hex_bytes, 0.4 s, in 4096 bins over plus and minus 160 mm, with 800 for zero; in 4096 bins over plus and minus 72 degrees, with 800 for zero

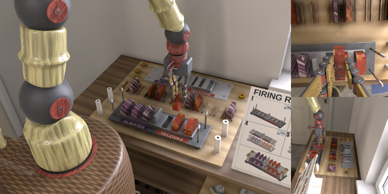R 66 799 965, 1 100 1, 88 0 -47, 21. Base. Camera 956, -5 63 77, 100 8 0

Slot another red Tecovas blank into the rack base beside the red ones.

66D677A207FD7F7800FF1800800800
